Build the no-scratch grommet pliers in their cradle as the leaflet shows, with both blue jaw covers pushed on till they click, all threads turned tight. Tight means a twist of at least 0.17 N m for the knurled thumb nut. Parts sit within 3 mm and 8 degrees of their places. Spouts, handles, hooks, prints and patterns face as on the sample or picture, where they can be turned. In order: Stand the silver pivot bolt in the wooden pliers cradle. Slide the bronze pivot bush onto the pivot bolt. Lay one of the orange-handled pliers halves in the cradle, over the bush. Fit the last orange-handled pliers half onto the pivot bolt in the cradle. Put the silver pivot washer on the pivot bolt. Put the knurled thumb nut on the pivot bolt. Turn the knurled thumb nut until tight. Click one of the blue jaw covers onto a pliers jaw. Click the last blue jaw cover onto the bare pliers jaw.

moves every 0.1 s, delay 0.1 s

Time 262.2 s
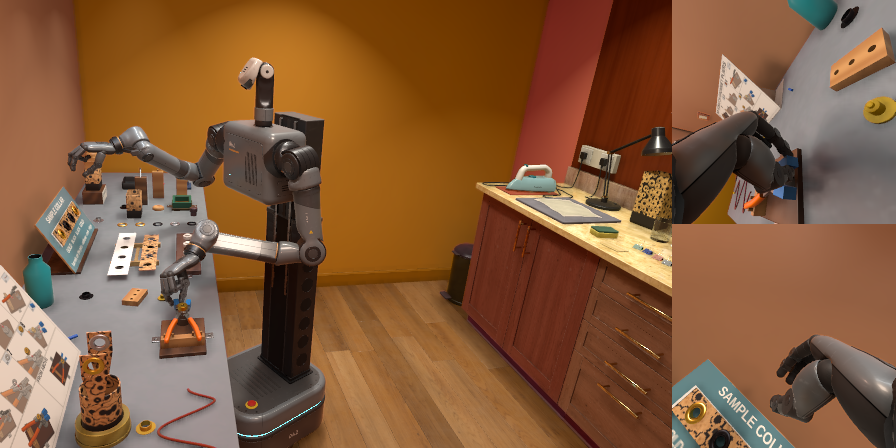C520 R290628675452582468432442455026t516525624i525568624m506568624r487540566e373650766 L401692575517589458574517565000t515466623i524444624m506455564r486457557e495670634

L502500494t505471488i498525487
L503500494t506468486i498528484
L503500492t506465483i497531481
L504500491t507463481i497533479
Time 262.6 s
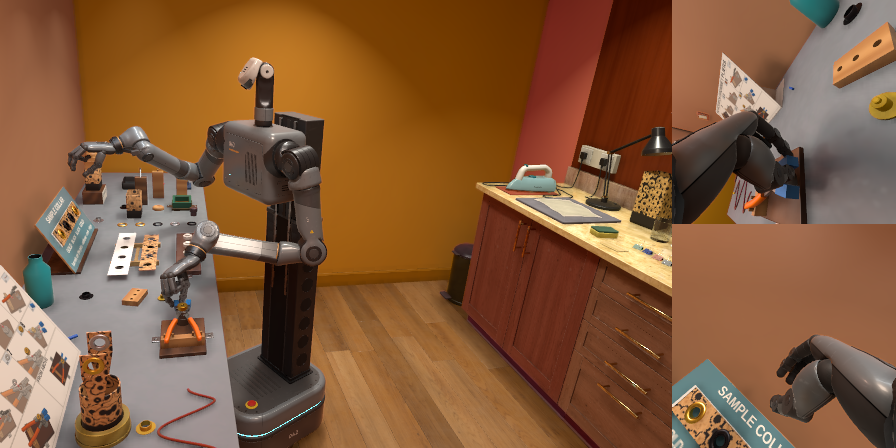C520 R290628676452582468432442455026t516525624i525568624m506568624r487540566e373650766 L401692573516589458575517564000t515466623i524444624m506455564r486457557e495670633

L504500490i497532480
L504500490
L504500490
R501499496
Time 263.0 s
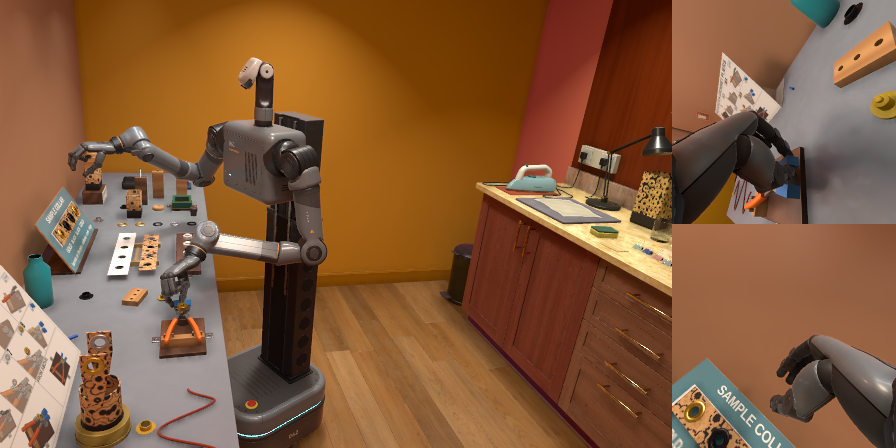C520 R290628676452582468432442455026t516525624i525568624m506568624r487540566e374650766 L401692573516589458575517564000t516465623i524444624m506455564r486457557e496669633

L504500490499499499500
hold
hold
L505500488
L506500486
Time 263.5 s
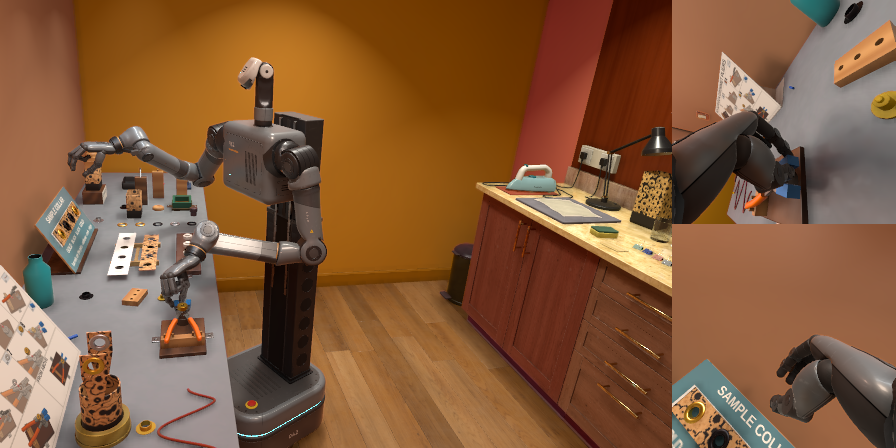C520 R290628676452582467432442455026t516525624i525568624m506568624r487540566e373650766 L401692573517589458575516565000t516465623i524444624m506455564r486457557e495670633

hold
hold
hold
L505501491
L503500496
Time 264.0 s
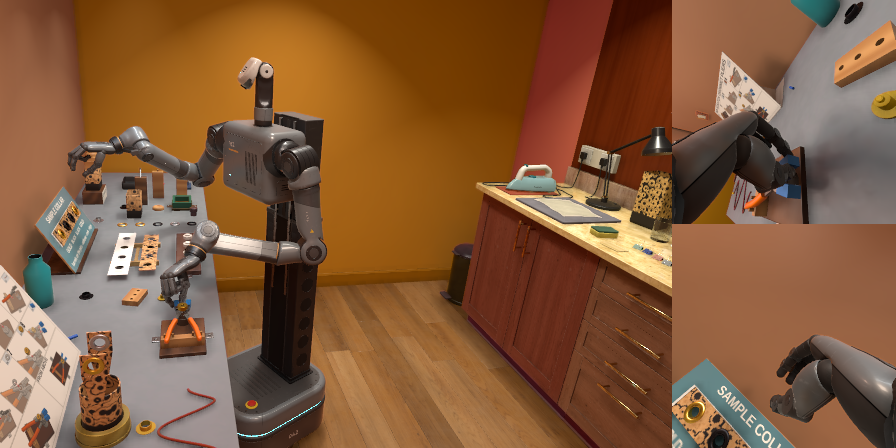C520 R290628676453582467432442455026t516525624i525568624m506568624r487540566e373650766 L401692573516590459575516564000t516466623i524444624m506455564r486457557e496670633

L502500500
L501500503e501500499
R501500500 L501500503
R501500502 L500500501500501500500
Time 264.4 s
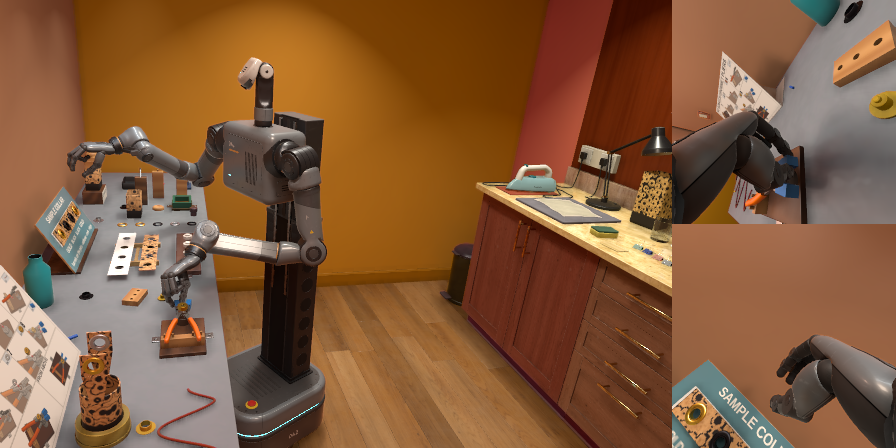C520 R290628675453582468432443455026t516525624i525568624m506568624r487540566e373650765 L402692574517589458574517565000t514464623i524444624m506455564r486457557e496670633

L500499501
R500499501 L499499501
R500499501 Lt507472488i498526486
Lt502490497i499509496
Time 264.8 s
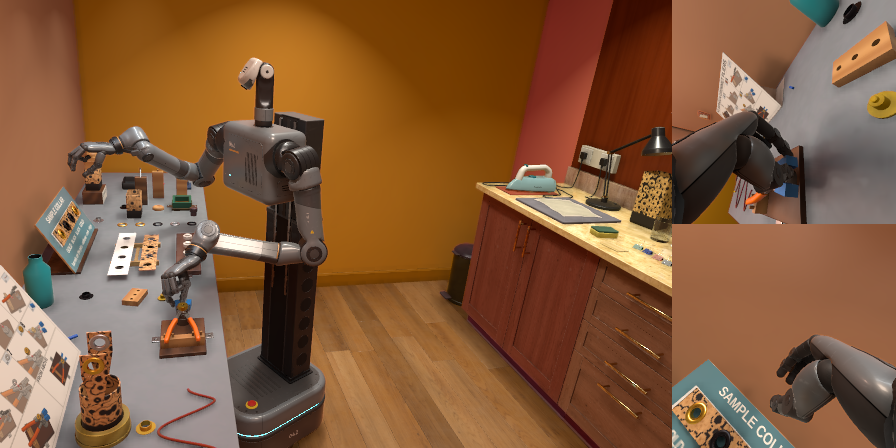C520 R290628675452582468432442455026t516525624i525568624m506568624r487540566e373650766 L402692574517589458574517565000t514464623i524444624m506455564r486457557e496670633

L500499501t500501500i500499500
R500500499 Lt500501500i500499500
Lt500501500i500499500
Lt500501500i500499500
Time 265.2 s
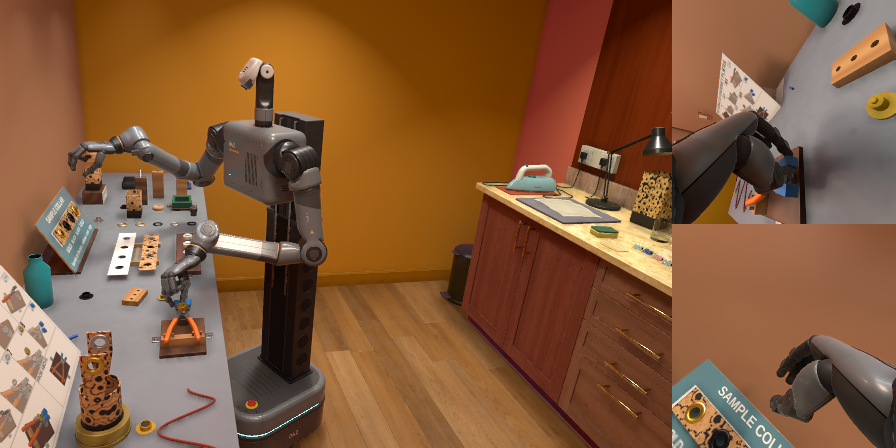C520 R290628676452582468432442455026t516525624i525568624m506568624r487540566e373649766 L401692574517589458575517565003t514467623i525441624m506455564r486457557e496670633

Lt500503499i500497499
Lt500503499
R500500499 L501500499i500499500
Lt500502500m500500501
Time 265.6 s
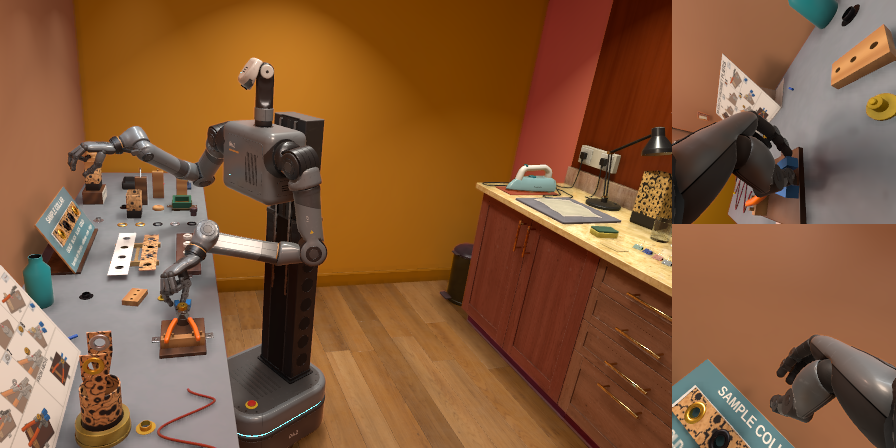C520 R290628676452582468432442455026t516525624i525568624m506568624r487540566e373650766 L401692574517589458575517564006t514469622i525439624m506455564r486457557e495670633

hold
L501499500t500502501
hold
L500499503t500502501
L498498506t500502500
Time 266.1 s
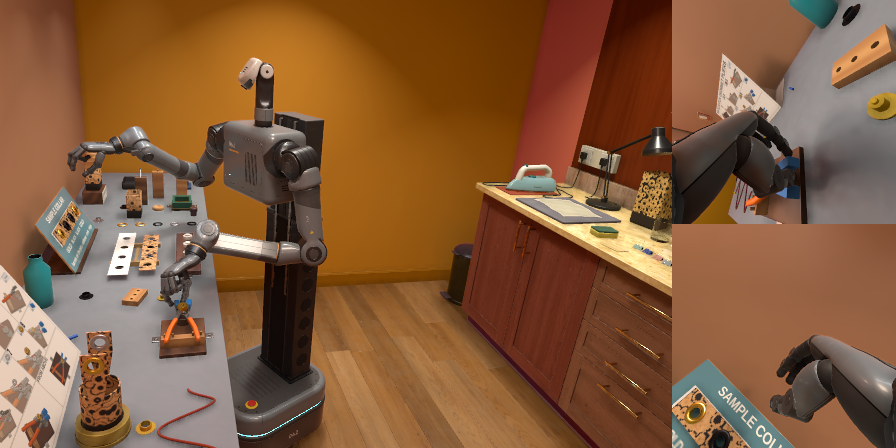C520 R290628675452582468432442455026t516525624i525568624m506568624r487540566e373650766 L401692574517589458575516564006t514470623i525439624m506455565r486457557e495670633

L496494510
L496489511i500499500m500501502r500501502
L497484507t501500500i500498500m500501505r500501505
L499478502t502499501i500498501m500501507r500501505
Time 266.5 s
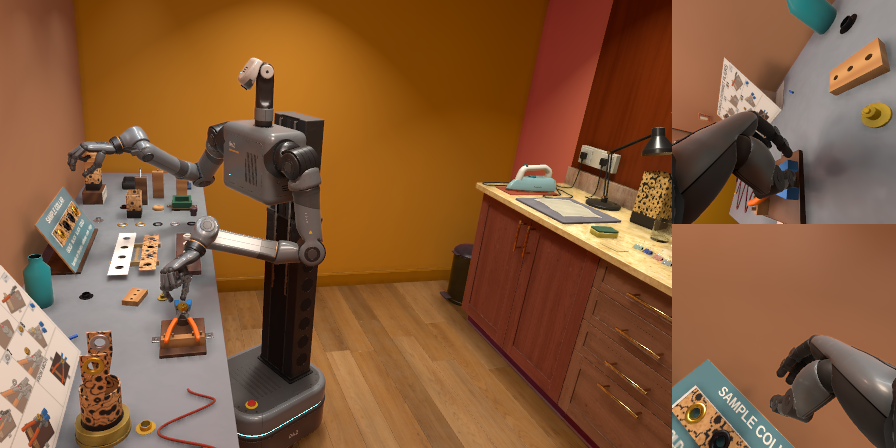C520 R290628675452582468432442455026t516525624i525568624m506568624r487540566e373650766 L400689578517589458575516564008t514472623i525439624m506456566r487458558e493670634

L500468500t502499501i500498501m500500506r500501506
L500459500m500500505r500501505
L500453501r500501504
L500451501t501500500m500500502e475500487
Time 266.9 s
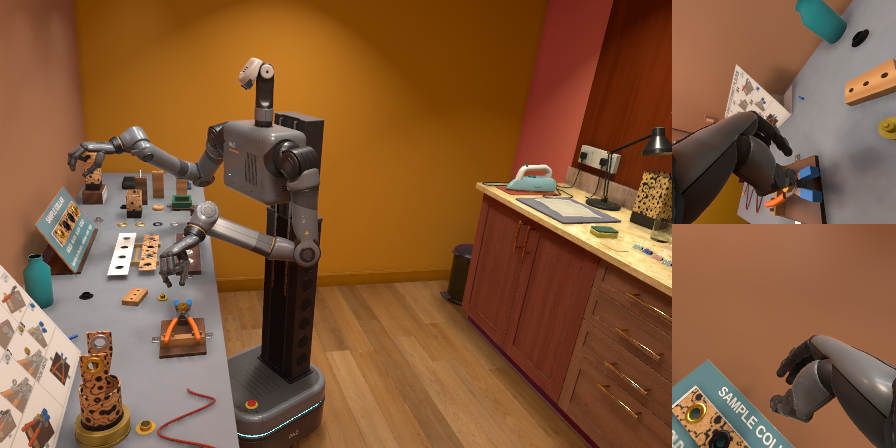C520 R290628675452582468432442455026t516525624i525568624m506568624r487540566e373650766 L400673578517589458575517564008t516471624i525437625m506456573r487459565e487671632

L500458500e477497480
R500500501 L500468500e481497483
R501500500 L500483499
hold
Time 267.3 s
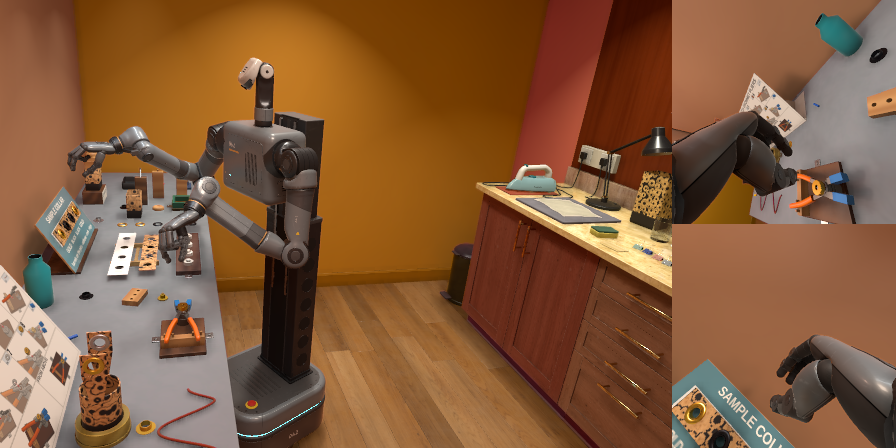C520 R290628676452582468432443455026t516525624i525568624m506568624r487540566e374650766 L399657578517589458575517564008t517471624i525437625m506456575r487460566e479670626

hold
L500500500
hold
hold
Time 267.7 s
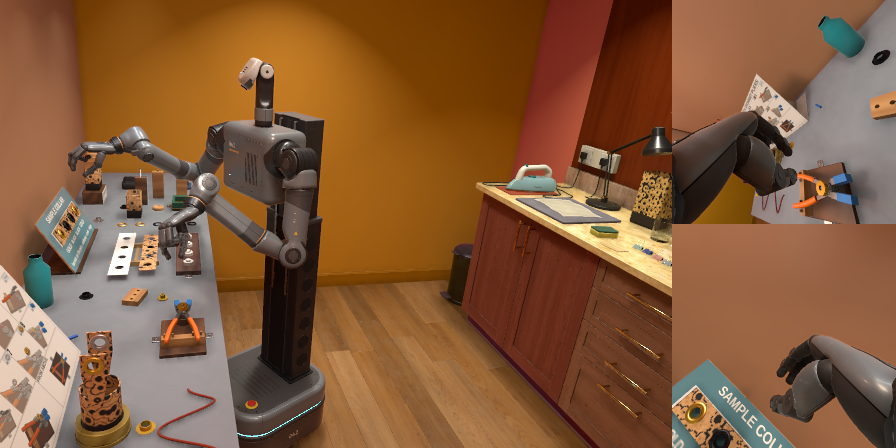C520 R290628676452582468432442455026t516525624i525568624m506568624r487540566e373650766 L400657578517589458575517564008t517471624i525437625m506456575r487460566e479670626

hold
hold
hold
hold
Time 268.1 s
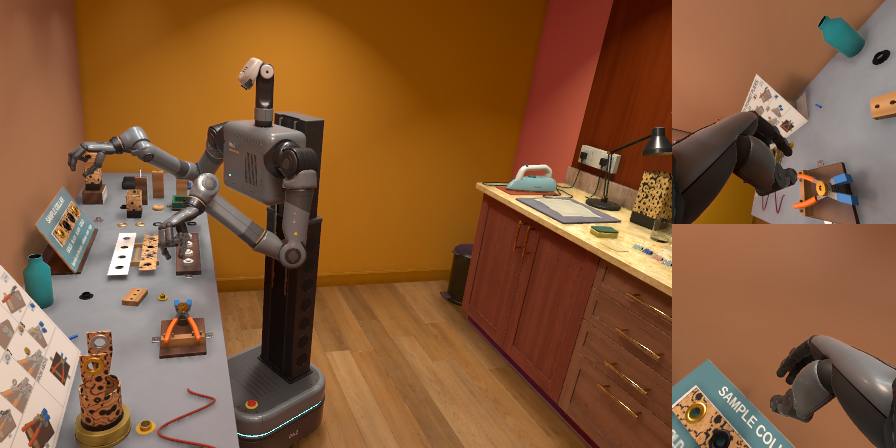C520 R290628675452582468432442455026t516525624i525568624m506568624r487540566e373650766 L399657578517589458575517564008t517471624i525437625m506456575r487460566e479670626

done
